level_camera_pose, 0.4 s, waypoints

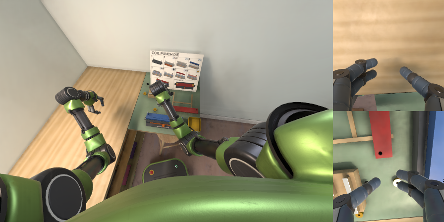R -35 694 477, 0 100 -2, -14 -2 -99, 29, tips 0 -23 144, 12 22 146, -12 23 146. L -464 664 404, 0 100 0, 31 0 95, 40, tips 0 29 145, 12 -28 147, -12 -29 146. Base. Head -12 60. Camera 790, 0 87 50, 100 0 0
R491673369500600498486498401029t500500500i500500500m500500500 L384666351500600500531500595040t500500500i500500500m500500500 B500500500 E500500

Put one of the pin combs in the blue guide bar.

R487676395500600500486500401020t500501502i500498501m500497501
